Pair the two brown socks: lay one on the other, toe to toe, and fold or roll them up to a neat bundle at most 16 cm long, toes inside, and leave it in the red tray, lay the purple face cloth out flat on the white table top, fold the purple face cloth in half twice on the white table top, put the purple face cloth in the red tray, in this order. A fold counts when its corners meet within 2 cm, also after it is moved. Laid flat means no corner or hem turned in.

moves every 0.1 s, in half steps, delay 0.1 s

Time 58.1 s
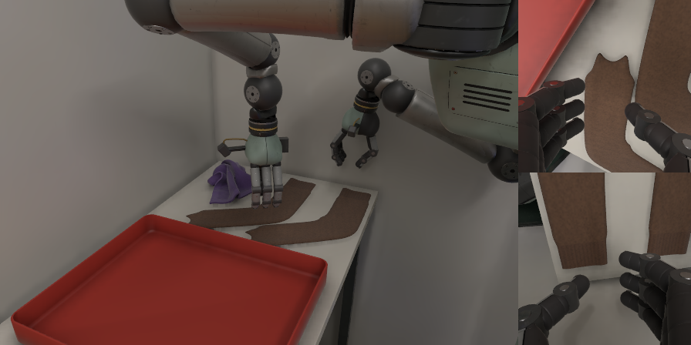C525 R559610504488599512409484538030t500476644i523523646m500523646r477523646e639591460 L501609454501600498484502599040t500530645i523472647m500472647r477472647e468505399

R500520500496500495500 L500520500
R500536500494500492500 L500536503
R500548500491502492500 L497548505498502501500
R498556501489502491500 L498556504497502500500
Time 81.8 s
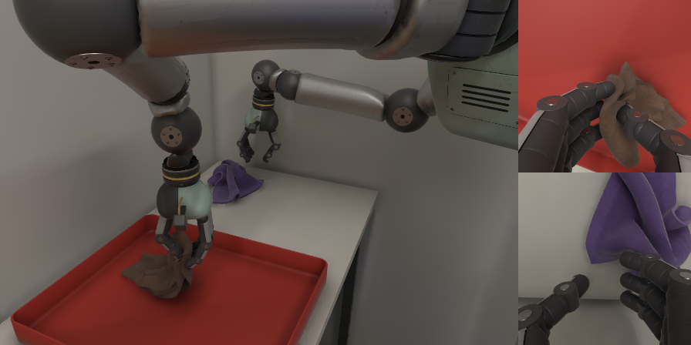C525 R497615524490599507403489521031t500475645i523523647m500523646r477523647e582567476 L469611402502600500400502498005t500518645i523501645m500495648r477502645e466504338

hold
L503498500
hold
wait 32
L495496504500506500500
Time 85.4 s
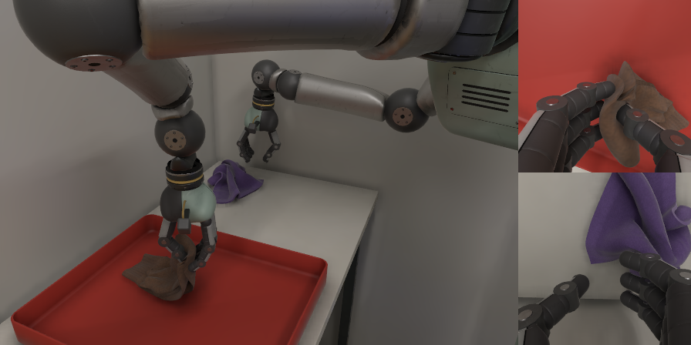C525 R497615524490599507403489521031t500475645i523523647m500523646r477523647e582567476 L470612402503600500400503498005t500518645i523501645m500495648r477502645e466504337

L488496510500512500500
L475494520500518500500
L466494528500526500500
L463498531500530500500
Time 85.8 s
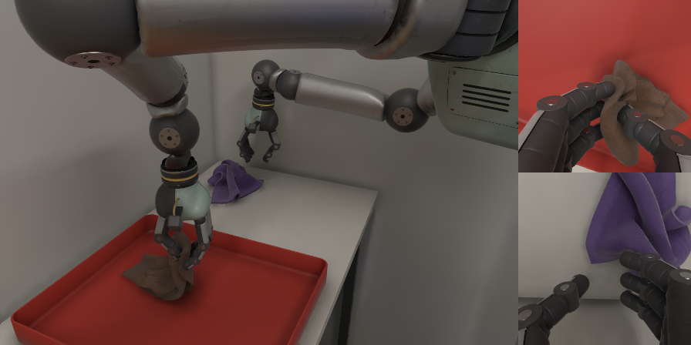C525 R497615524490599507403489521031t500475645i523523647m500523646r477523647e582567476 L467612404503600500400503506005t500518645i523501645m500495648r477502645e465504340

L463504528500532503500
L466512525500532503500
L471518522500532500500
L474522522500532500500e492516538
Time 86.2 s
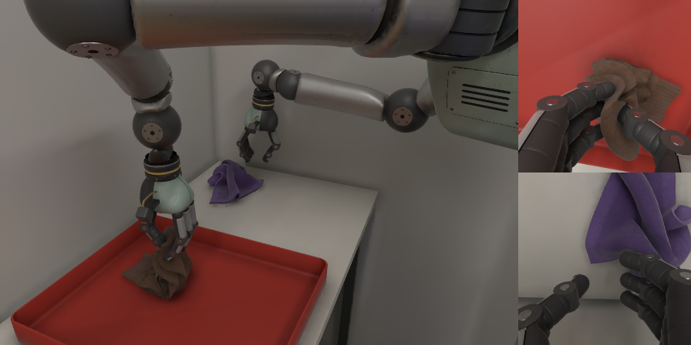C525 R497615524490599507403489521031t500475645i523523647m500523646r477523647e582567476 L458613410502600499404502529005t500518645i523501645m500495648r477502645e463503348

L472524523500532500500
L474524522500532500500
L474524522500534500500
L475522520500532500500
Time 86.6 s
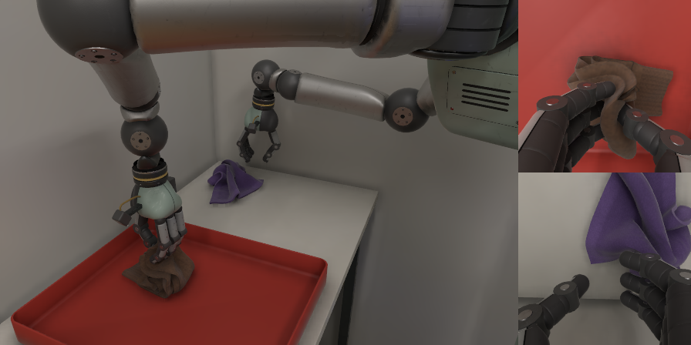C525 R497615524490599507403489521031t500475645i523523647m500523646r477523647e582567476 L452618415503600498414504552004t500517645i523501645m500495648r477502645e462506355

L478520518500528500500
L482516513500522500500
L489508509500514500500
L497502505
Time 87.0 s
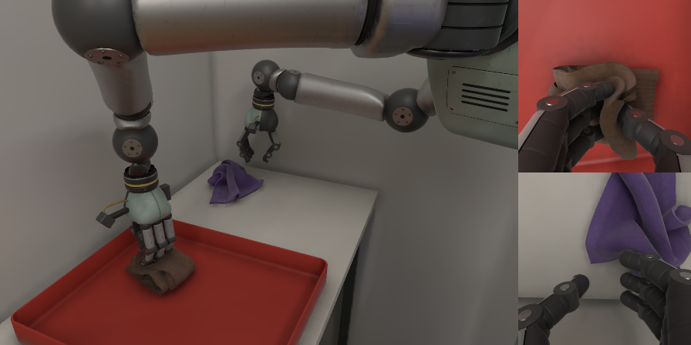C525 R497615524490599507403489521031t500475645i523523647m500523646r477523647e582567476 L446623419503600497427504569004t500517645i523501645m500495648r477502645e461508363

hold
hold
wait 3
Lt500492497i500497500m500504497r500497500
Lt500505499i500484502m500488499r500481502
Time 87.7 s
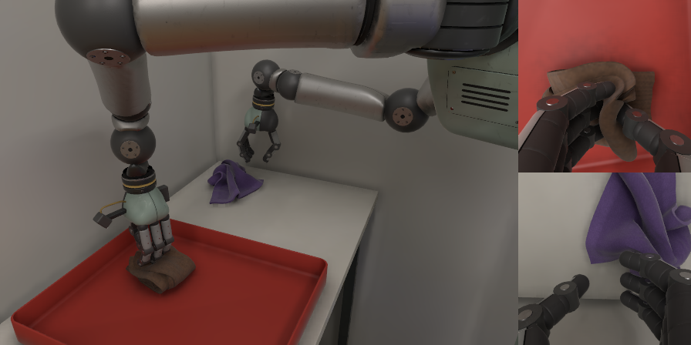C525 R497615524490599507403489521031t500475645i523523647m500523646r477523647e582567476 L445624420503600497429504570004t500517645i523501645m500495648r477502645e461508364

Lt500515500i500471502m500480499r500468502
Lt500518501i500476501m500476499r500474501
Li500483500r500482500
Li500489499m500489499r500490499
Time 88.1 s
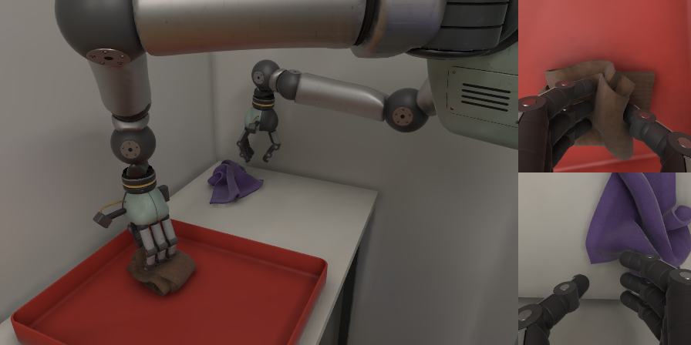C525 R497615524490599507403489521031t500475645i523523647m500523646r477523647e582567476 L445624420503600497429504570032t500527645i523478647m500478647r477477647e461508364

Li500493500r500495500
Lm500498500
Lr500499500
Lm500499500r500499500
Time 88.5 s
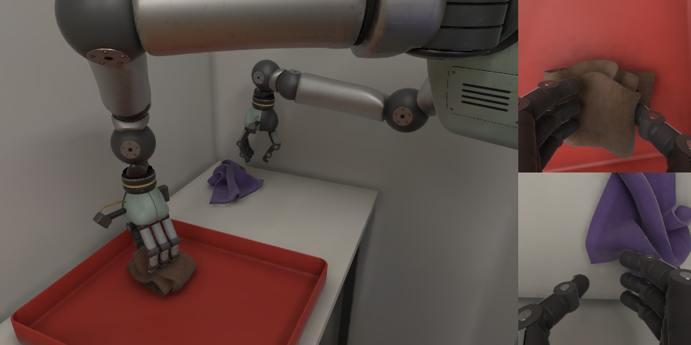C525 R497615524490599507403489521031t500475645i523523647m500523646r477523647e582567476 L445624420503600497429504570049t500535645i523467647m500467646r477467647e461508364

L502490499t500504500i500496500m500496500r500496500
L502480499t500507500i500492500m500492500r500492500
L504466499501502502500t500510500i500490500m500490500r500490500
L504452499t500512500i500489500m500489500r500489500
L504446499501500502500i500491500m500492500r500491500
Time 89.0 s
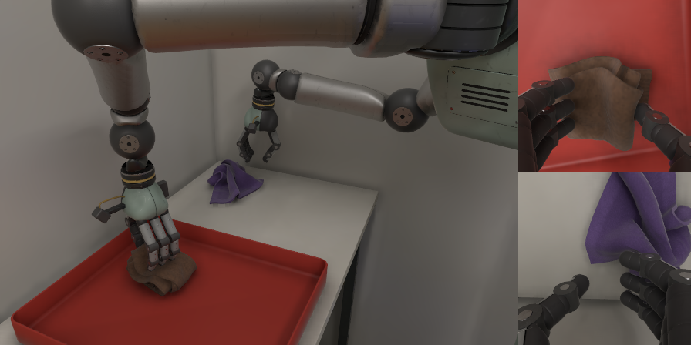C525 R497615524490599507403489521031t500475645i523523647m500523646r477523647e582567476 L445620419503600498429504571062t500540645i523461647m500460647r477461647e461506362

L503446500503500503500m500495500
L503456500
L503470500
L503484500
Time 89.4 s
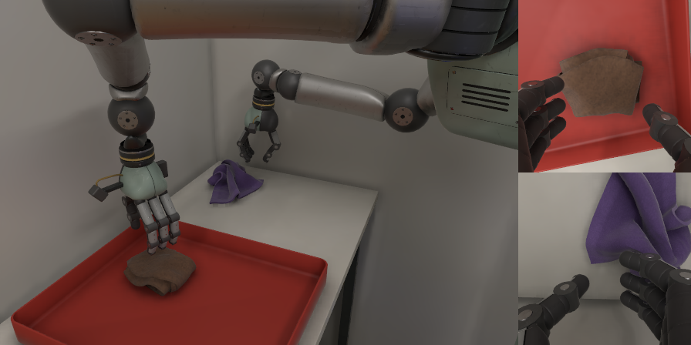C525 R498615524490599507403489521031t500475645i523523647m500523646r477523647e582567476 L445610419501600499430501571078t500548645i523452647m500453647r477452647e462502357

hold
hold
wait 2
L504496502t500499500
L507498515t500496500i500503500m500504500r500503500
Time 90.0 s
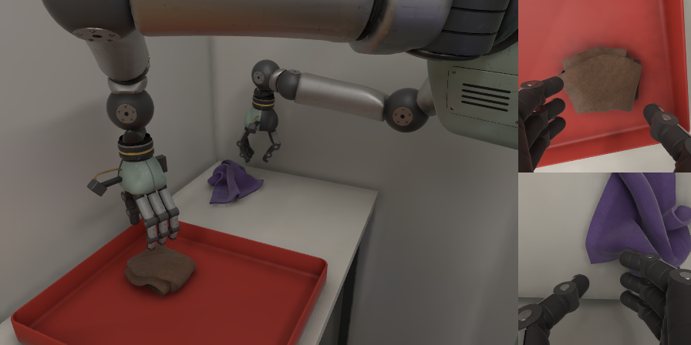C525 R497615524490599507403489521031t500475645i523523647m500523646r477523647e582567476 L445608420501600499430502571078t500549645i523452647m500453647r477452647e462501357

L511498532t500492500i500507500m500507500r500507500
L519498557t500490500i500510500m500510500r500510500e497496559
L525500580t500491500i500511500m500511500r500511500e498496579
L530500595t500492500i500511500m500512500r500511500
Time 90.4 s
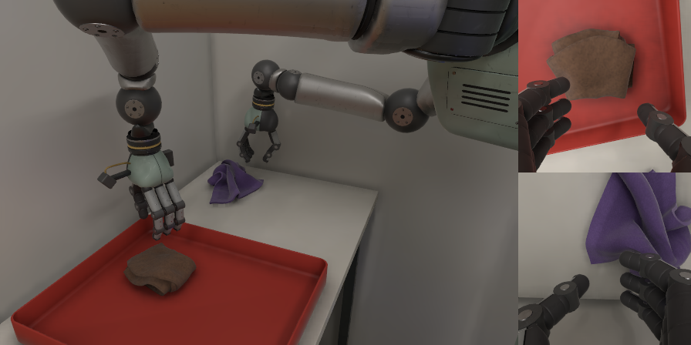C525 R497615524490599507403489521031t500475645i523523647m500523646r477523647e582567476 L448608429501600499430501571063t500541645i523460647m500460647r477460647e461501364

L531500599t500491500i500512500m500512500r500512500
L531500599t500490500i500512500m500511500r500512500
L531498599t500489500i500505500m500505500r500505500
L531498599t500494500i500505500m500504500r500505500
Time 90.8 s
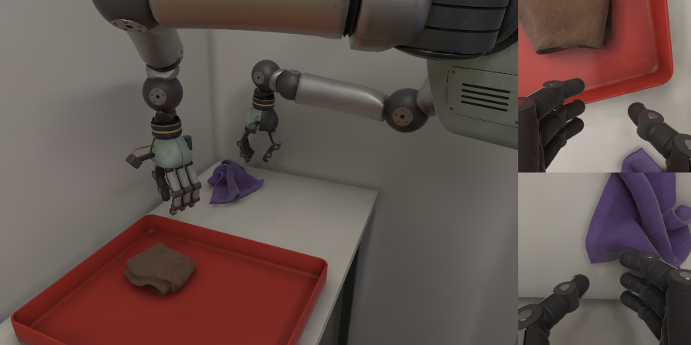C525 R497615524490599507403489521031t500475645i523523647m500523646r477523647e582567476 L454609451501600499430502571040t500531646i523473647m500474647r477473647e463502384

L531500599t500498499i500501500m500501500r500501500
L532504598500510500500t500495498i500504499m500504499r500504499
L535506596500522500500t500497500i500502500m500501500r500502500
L537512591498540501500t500495499i500502499m500502499r500502499
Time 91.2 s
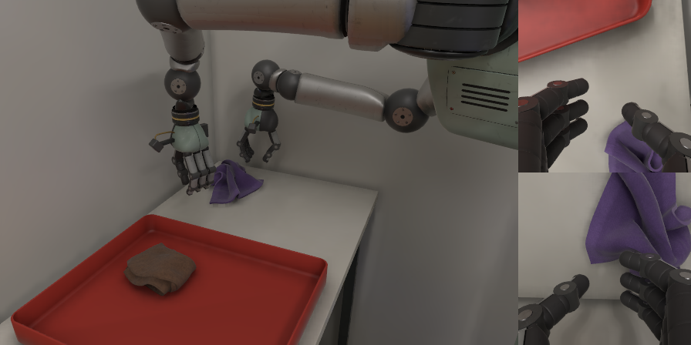C525 R497615524490599507403489521031t500475645i523523647m500523646r477523647e582567476 L460609473502600498433502575031t500526644i523476646m500477646r477476646e470505405

L538516586498556501500t500492498i500504499m500504499r500504499
L538516580500564500500t500501500i500500501m500500501r500500501
L536516571500562500500i500499501m500499501r500499501
L529514554500548500500t500504501
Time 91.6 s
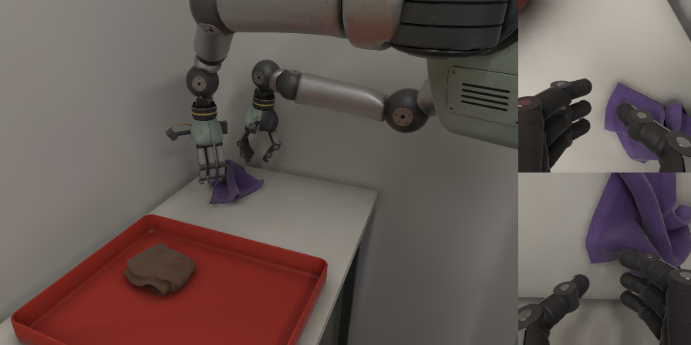C525 R498615524490599507403489521031t500475645i523523647m500523646r477523647e582567476 L468613491501600497469504595026t500522644i523478647m500478646r477478647e485508426

L519508536500532500500
L510502515500516500500
hold
hold
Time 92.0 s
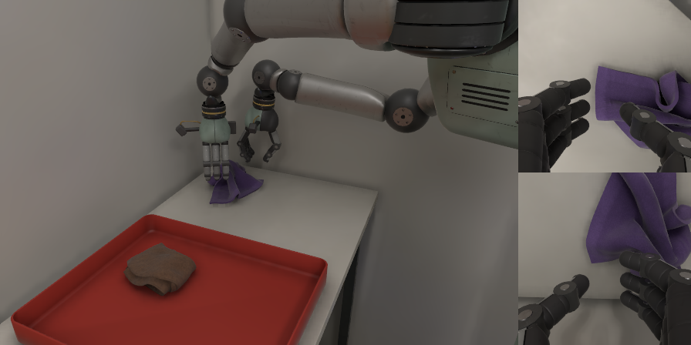C525 R498615524490599507403489521031t500475645i523523647m500523646r477523647e583567476 L471615499501600496490504599029t500524645i523477647m500478647r477477647e497513436

hold
hold
hold
hold
L504496492
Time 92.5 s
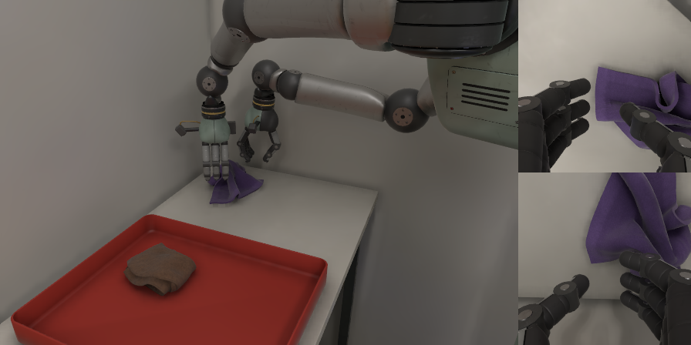C525 R498615524490599507403489521031t500475645i523523647m500523646r477523647e582567476 L471615498501600496490504599029t500525645i523477647m500478647r477477647e497513436

hold
hold
hold
hold
R503508497499498498500 L503508497503502500500
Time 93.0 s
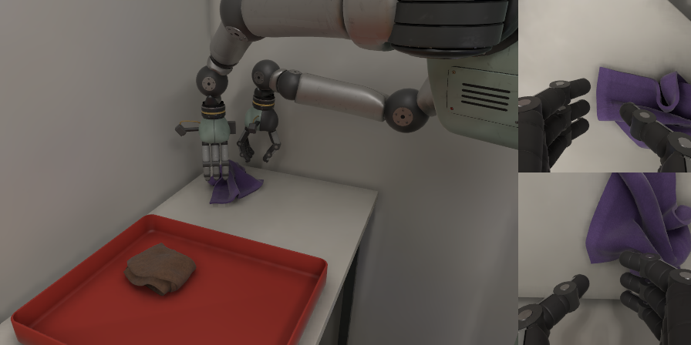C525 R498615524490599507403489521031t500475645i523523647m500523646r477523647e582567476 L471615498501600496489504599029t500525645i523477647m500478647r477477647e496512435

R503520497 L505520496503506500500
R503536497496496498500 L503538495506510501500
R503550497493494495500 L503550497506512501500
R503554497493494495500 L503554497506510501500
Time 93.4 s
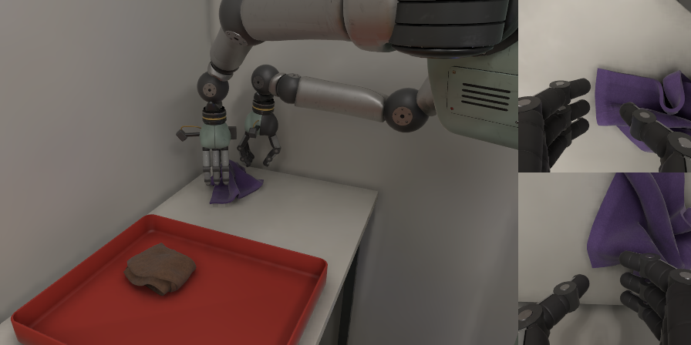C525 R498620524491599506402491519031t500475645i523523647m500523646r477523647e582567476 L471620498500600498494502600029t500525645i523477647m500478647r477477647e495514434

R503550497495494497500 L506550498506508501500
R504542499 L505540496506506501500
R503532497 L502530496
R503520497 L502520496
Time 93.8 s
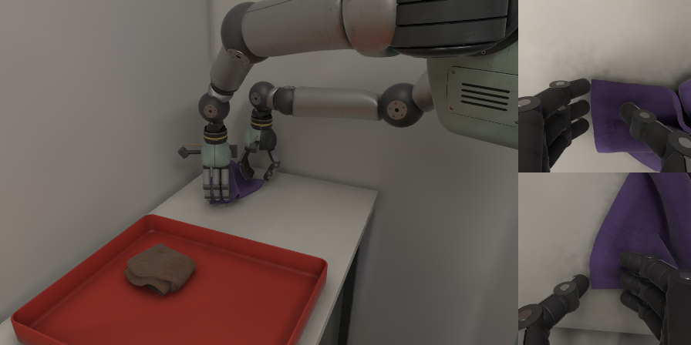C525 R498631524495600501401494516031t500475645i523523647m500523646r477523647e580564477 L472631498500600502500498600029t500525645i523477647m500478647r477477647e496521434

R503510500 L505512496
R503508500
Rr500501500 L503506497
Lt500500501
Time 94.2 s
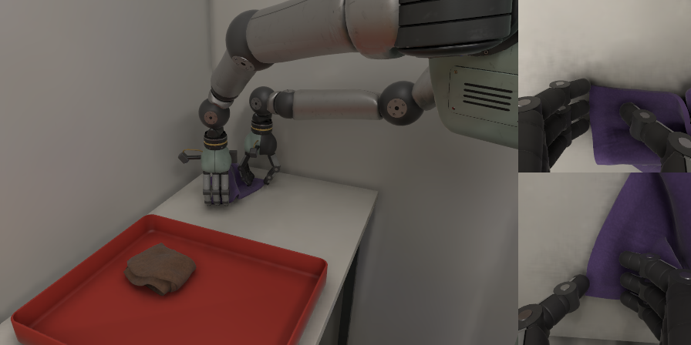C525 R498633524494600501401494516030t500476645i523523647m500523646r477523646e579563477 L471634498500600503500497600029t500524644i523477647m500478647r477477647e498524434

Rt500502500i500498500m500499500r500499500 Li500502500m500502500r500502500
Rt500505500i500495500m500496500r500495500 Lt500496501i500505500m500505500r500505500
Lt500496500m500505500
Rt500505500i500495500m500496500r500495500 Lt500495500i500505500m500505500r500505500
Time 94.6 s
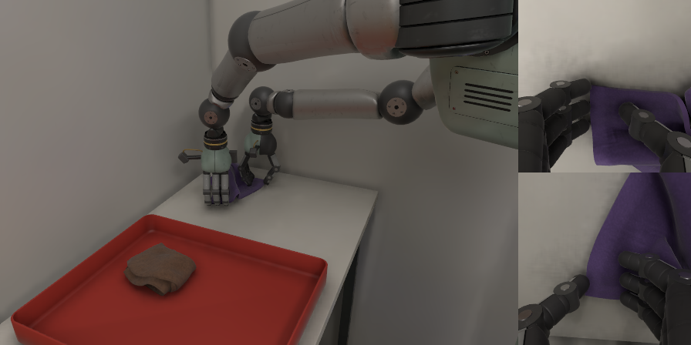C525 R498633524494600501401494516029t500476645i523522647m500522646r477522646e579563477 L471634498500600503500497600026t500523645i523479647m500479647r477479647e498525435

Rt500505500i500495500m500496500r500495500 Lt500495500i500505500m500505500r500505500
Rt500505500i500495500m500496500r500495500 Li500505500m500505500r500505500
Rt500505500i500495500m500496500r500495500 Lt500496500i500505500m500505500r500505500
Rt500505500i500495500m500496500r500495500 Lt500496500i500505500m500505500r500505500
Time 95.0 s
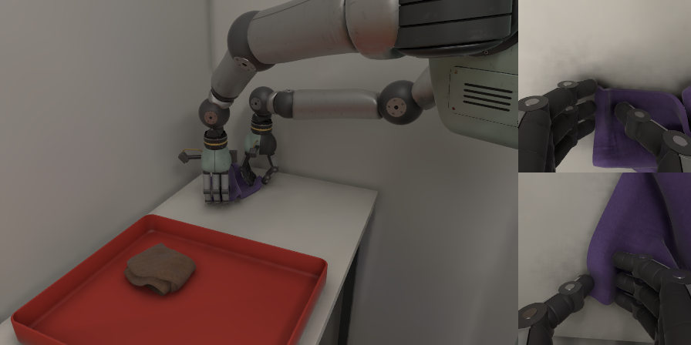C525 R498633524494600501401494516019t500481645i523516647m500517646r477516646e579563477 L471634499500600503500497600016t500519645i523485647m500485647r477485647e498525435

Rt500505500i500495500m500496500r500495500 Lt500496500i500505500m500505500r500505500
Rt500505500i500495500m500496500r500495500 Lt500496501i500505500m500505500r500505500
Rt500505500i500495500m500496500r500495500 Li500505500m500506500r500506500
Rt500505500i500495500m500496500r500495500 Lt500502501i500506500m500506500r500506500
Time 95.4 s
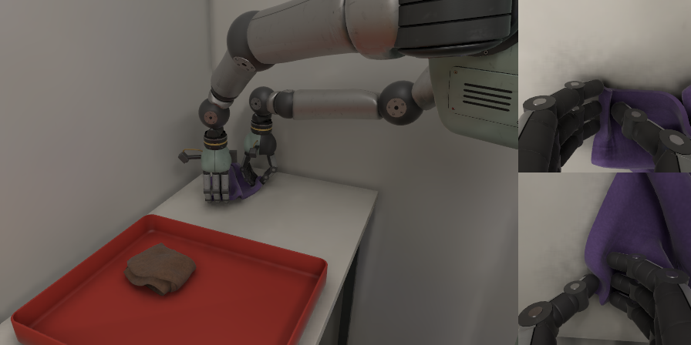C525 R498634524494600501401494516010t500486645i523511646m500513646r477510646e579563477 L471634499500600504500496600007t500516645i523490647m500491647r477490647e498524435

Rt500505500i500495500m500496500r500495500 Lt500502500i500506500m500507500r500506500
Rt500506500i500496500m500495500r500495500 Li500506500m500507499r500506500
Rt500506499i500496500m500495500r500495500 L504506492t500496499i500501499m500503498r500502499
Rt500502499i500495500m500499500r500494500 Lt500491497i500502498m500504497r500502498
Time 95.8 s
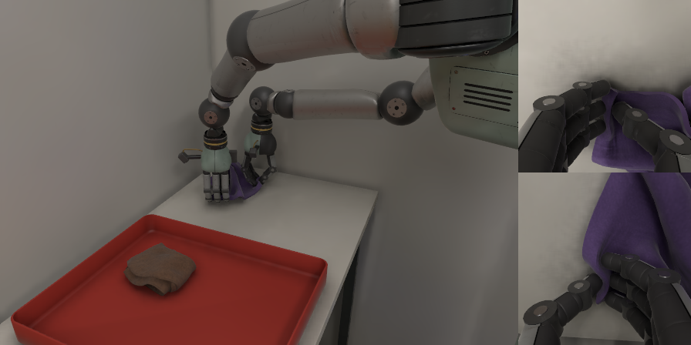C525 R498633524494600502401493516005t500489646i523506646m500511647r477506647e579563477 L471634498500600503500497600005t500517645i523497647m500495648r477497647e498524434

Ri500495500m500499499 L503506495t500487495i500503497m500506496r500504497
Rt500508497i500499499m500496498r500497498 Lt500487496i500504498m500507497
Rt500512495i500498498m500493498r500496497 Lm500508497
Rt500515494i500497498m500492498r500495497
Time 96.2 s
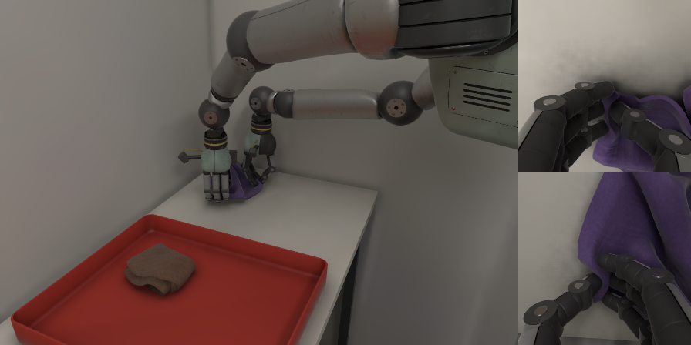C525 R497633524494600502401493515005t500488646i523502647m500511647r477503647e579563477 L471634499500600503500497600003t500514644i523500645m500494647r477500645e498524434

hold
hold
R505500496 L504496489497500500500
R502488493 L504486486494500499500e506502501
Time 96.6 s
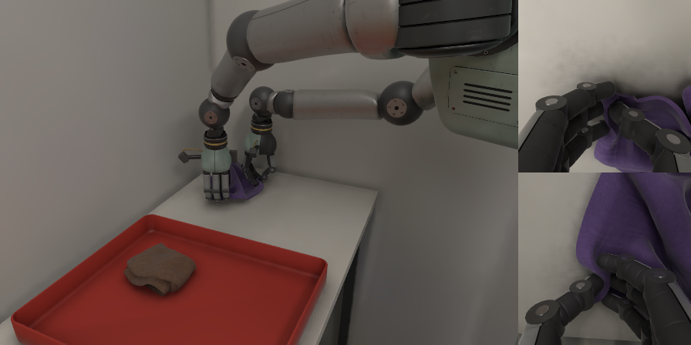C525 R498633524494600502401494515004t500490646i523502646m500511647r477503646e579564477 L471634499500600503500497600003t500514645i523501644m500493647r477500645e498524434

R498470491m500491497 L502468483494500499500e494492499
R497452490 L502452480493500501500
R495442488503500500500 L499440477493496501500
R494444487504500502500 L502442475494490499500m500510496
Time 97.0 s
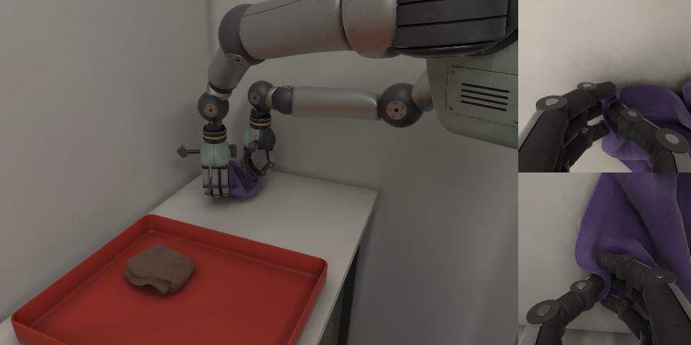C525 R497628523494600501401494516003t500491645i523502646m500512648r477501646e579564476 L471628496500600499500501600002t500512644i523501644m500493648r477500645e494520433

R493442488507502505500 L500442472497482500500
R491444486511504507500 L501446470498474501500
R490446485513504510500 L500444472498468501500
R492448484512504511500 L500444472500466500500
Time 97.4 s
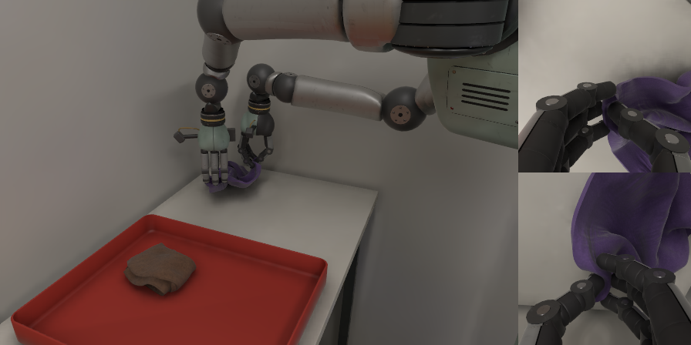C525 R495616520491599507402490517003t500491645i523502646m500512648r477501646e581566475 L471616491500600497488503599002t500512644i523501644m500493648r477500645e486511427

R493446485512504511500 L498446470501466502500e469464469
R491446486513504513500 L500446469501466502500e474468469
R490446485513504513500e507502505 L500446472500466500500e477474470
R490446485512504511500e502508509 L500448472500466500500e481470471
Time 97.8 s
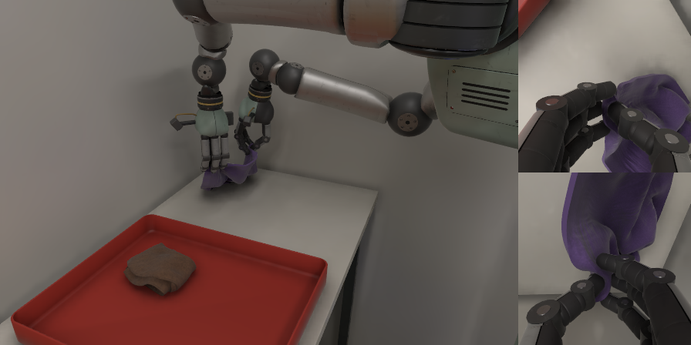C525 R492604517483597517404480518003t500491645i523502646m500512648r477501646e584568474 L470604485499600498463502593002t500512644i523501644m500493648r477501645e478503418

R493448485512502511500e503508510 L500448472500466500500e485458473
R490442488513502513500e503496513 L499442474501466502500e487454472
R491448486513504513500 L503446472500466500500e487462469
R492448484512504514500 L501446470502464499500e491462474
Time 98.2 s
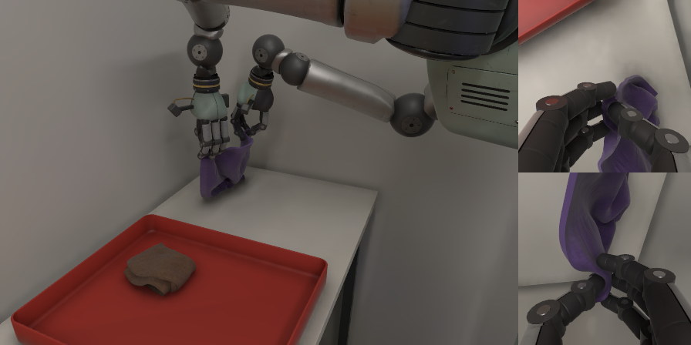C525 R489592515475593526406469518003t500492645i523502646m500512648r477501646e586570477 L470592479499600498440501580001t500512644i523501644m500493648r477501645e474494411

R492446484510504512500 L500444472502464499500e494458474
R491448486512504511500 L500446472500466500500e498456476
R491448486512504511500 L499448474500468500500e498462476
R494454487510502512500 L501452476500470500500e498468476
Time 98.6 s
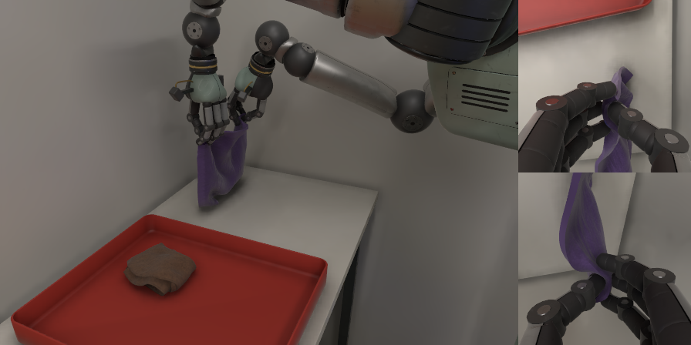C525 R487581512467588535410459518003t500492645i523502646m500512648r477501646e587569481 L469581473500600500421500561001t500512644i523501644m500493648r477501645e472485403

R495464491508502509500 L500464482500476500500e501474486
R498476494505502506500 L503476487500484500500e504478492
R502488499 L503488495
hold
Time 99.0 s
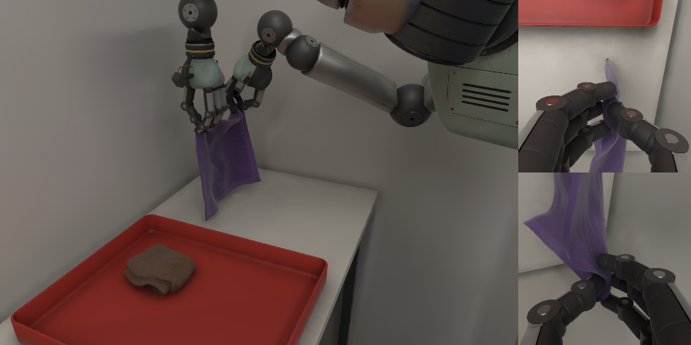C525 R485573510462583541414452517003t500492645i523502646m500513648r477501646e587567484 L469573469500600500411500546001t500512644i523501644m500492648r477501645e472478398

R503498500 L503498500
hold
hold
hold
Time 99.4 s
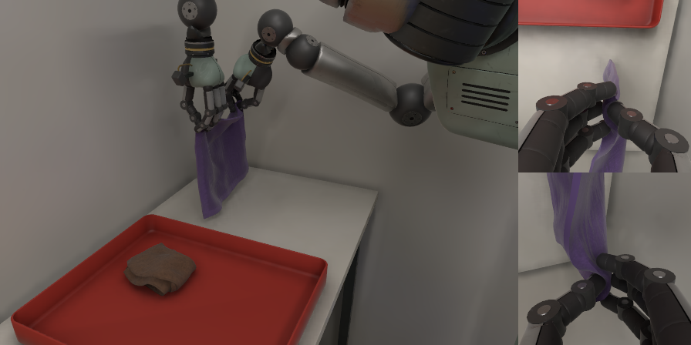C525 R485573510462583541414452516003t500492645i523502646m500513648r477501646e587566484 L469573469500600500411500546001t500512644i523501644m500492648r477501645e472478398

L503498500
L504498502
hold
hold
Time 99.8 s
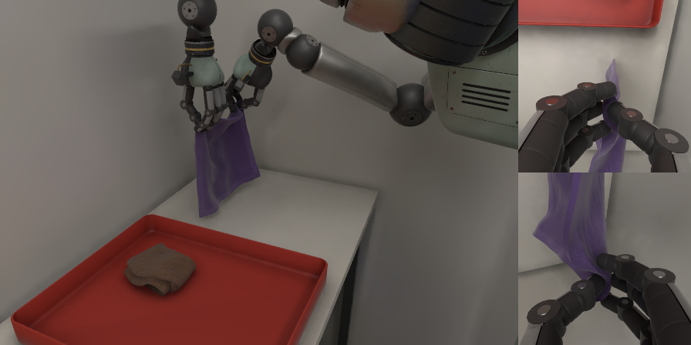C525 R485573510462583541414452516003t500492645i523502646m500513648r477501646e587566484 L469573469500600500411500546001t500512644i523501644m500492648r477501645e472478398

hold
hold
hold
L503498500
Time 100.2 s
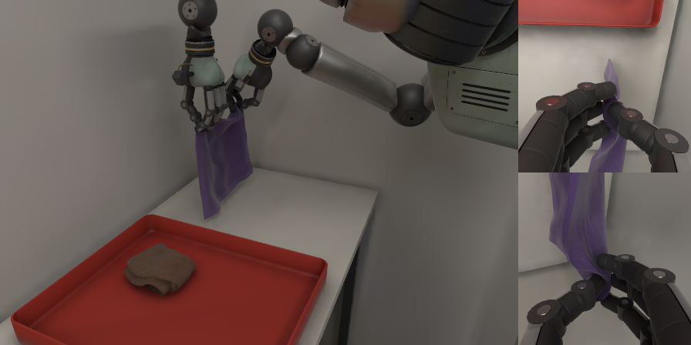C525 R485573510462583541414452516003t500492645i523502646m500513648r477501646e587566484 L469573469500600500411500546001t500512644i523501644m500492648r477501645e472478398

hold
hold
hold
hold
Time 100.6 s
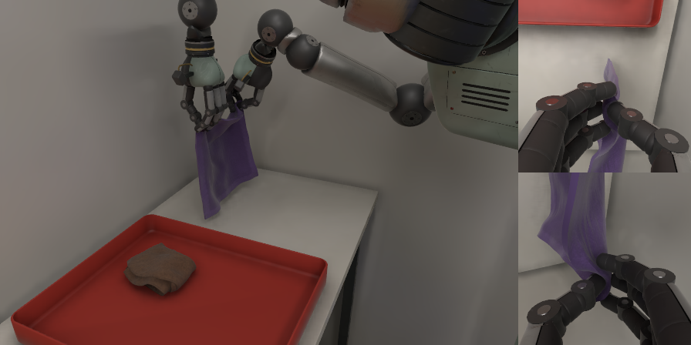C525 R485573510462583541414452516003t500492645i523502646m500513648r477501646e587566484 L469573469500600500411500546001t500512644i523501644m500492648r477501645e472478398

hold
hold
hold
hold
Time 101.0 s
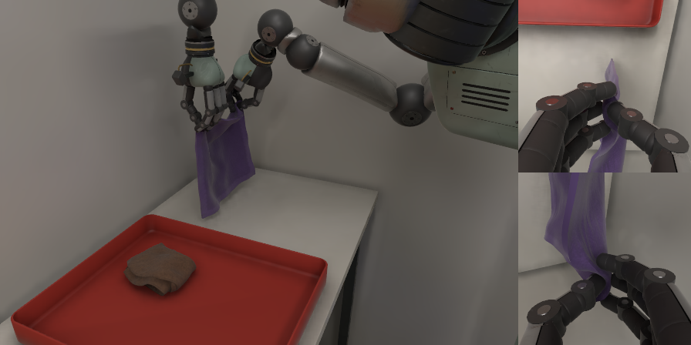C525 R485573510462583541414452516003t500492645i523502646m500513648r477501646e587566484 L469573469500600500411500546001t500512644i523501644m500492648r477501645e472478398

hold
hold
hold
hold
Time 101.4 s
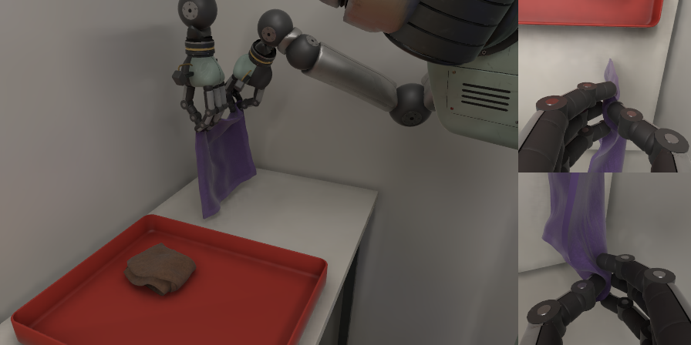C525 R485573510462583541414452516003t500492645i523502646m500513648r477501646e587566484 L469573469500600500411500546001t500512644i523501644m500492648r477501645e472478398

hold
hold
hold
hold
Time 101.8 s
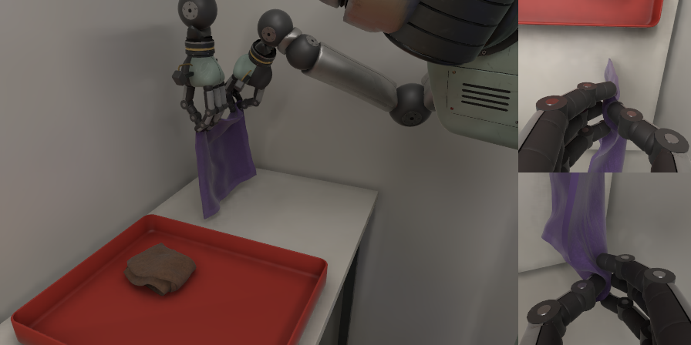C525 R485573510462583541414452516003t500492645i523502646m500513648r477501646e587566484 L469573469500600500411500546001t500512644i523501644m500492648r477501645e472478398

hold
hold
hold
hold
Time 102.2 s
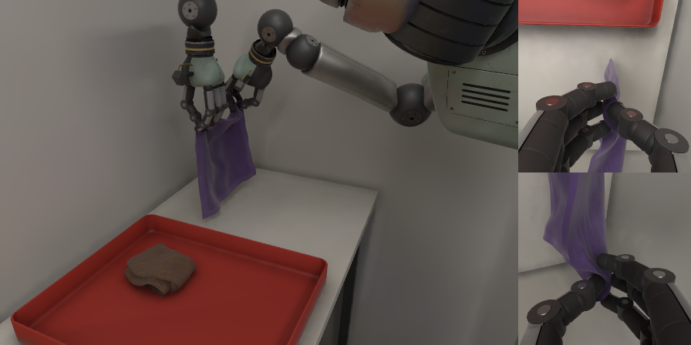C525 R485573510462583541414452516003t500492645i523502646m500513648r477501646e587566484 L469573469500600500411500546001t500512644i523501644m500492648r477501645e472478398

hold
R510506497499500498500 L512506495
R520514493497500497500 L521516491
R535528489493500495500 L533528486
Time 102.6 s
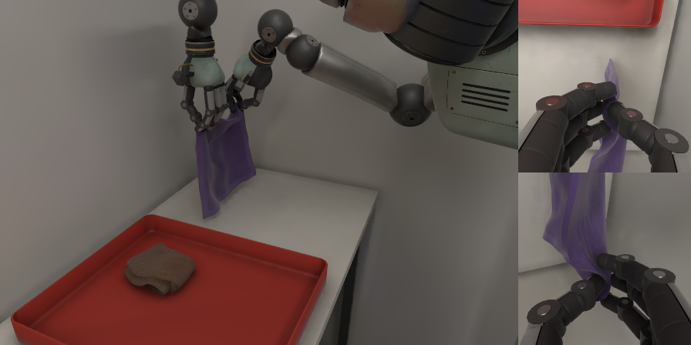C525 R485573509462583541414453517003t500492645i523502646m500513648r477501646e587567484 L469573469500600500411500546001t500512644i523501644m500492648r477501645e472478398

R544538484492500494500 L543538483
R550544482491500492500 L552546478
R554546484489500491500 L553550476499500498500
R556548482489500491500 L555550478
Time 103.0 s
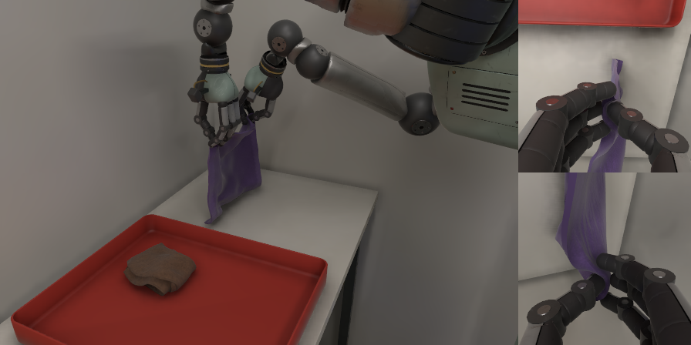C525 R494581506466587536411458519003t500492645i523502646m500513648r477501646e594572482 L477582465500600500411500546001t500512644i523501644m500492648r477501645e470482397

R554548481489500491500 L555550478
R554548481489500491500 L553550476
R553548482489500491500 L552548478500500497500
R553548482488500492500 L552548478e502528514
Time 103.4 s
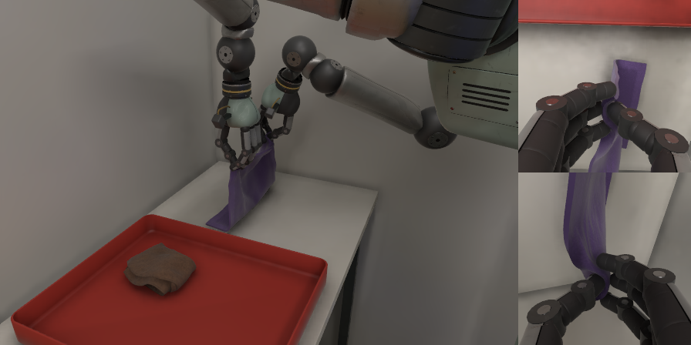C525 R506593502473592529409466522003t500492645i523502646m500512648r477501646e602579478 L489593461501600499411501546001t500512644i523501644m500492648r477501645e469489398

R554550481488500489500 L553550476
R553548482489500491500 L553550476
R553548482489500491500 L553550476
R553548482489500491500 L553550476
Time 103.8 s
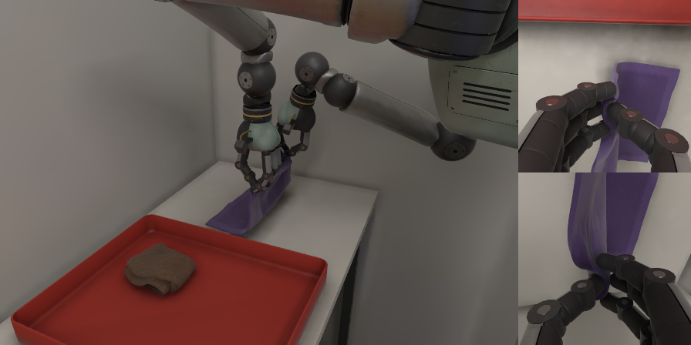C525 R517604498479595521407474524003t500492645i523502646m500512648r477501646e611584472 L500604456502600499411502546001t500512644i523501644m500492648r477501645e468495400

R553548482489500491500 L553550476499500498500
R554548481489500491500 L552550478
R554548481489500491500 L553550476
R553548482489500491500 L553550476e515534527
